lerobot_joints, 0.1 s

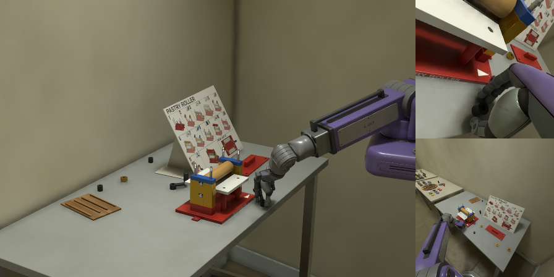R joints -48 75 37 -37 -82 100, 466 297 878, -4 -4 -100, 70 -71 0, 32, tips 15 24 122, 24 71 123, 6 71 123, -8 31 78, -18 32 70. Torso joints 712. Base. Camera -39 2283 1800, 32 -89 -32, -94 -34 1
{"j1.pos": -48.0, "j2.pos": 75.2, "j3.pos": 36.7, "j4.pos": -37.1, "j5.pos": -82.5, "j6.pos": 99.7, "grip.pos": 34, "thumb_x.pos": 15.1, "thumb_y.pos": 24.3, "thumb_z.pos": 121.9, "index_x.pos": 23.9, "index_y.pos": 71.2, "index_z.pos": 123.0, "middle_x.pos": 6.3, "middle_y.pos": 71.3, "middle_z.pos": 122.7, "ring_x.pos": -8.3, "ring_y.pos": 31.2, "ring_z.pos": 77.9, "little_x.pos": -18.1, "little_y.pos": 32.4, "little_z.pos": 70.4, "t1.pos": 711.6, "forward.pos": 0.0, "left.pos": 0.0, "turn_left.pos": 0.0}

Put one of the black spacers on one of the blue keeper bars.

{"j1.pos": -48.0, "j2.pos": 75.2, "j3.pos": 36.6, "j4.pos": -37.1, "j5.pos": -82.5, "j6.pos": 99.7, "grip.pos": 25, "thumb_x.pos": 15.1, "thumb_y.pos": 29.3, "thumb_z.pos": 121.9, "index_x.pos": 23.9, "index_y.pos": 65.2, "index_z.pos": 123.0, "middle_x.pos": 6.3, "middle_y.pos": 66.3, "middle_z.pos": 122.7, "ring_x.pos": -8.3, "ring_y.pos": 31.1, "ring_z.pos": 78.2, "little_x.pos": -18.1, "little_y.pos": 32.8, "little_z.pos": 71.0, "t1.pos": 711.7, "forward.pos": 0.0, "left.pos": -0.1, "turn_left.pos": 0.0}
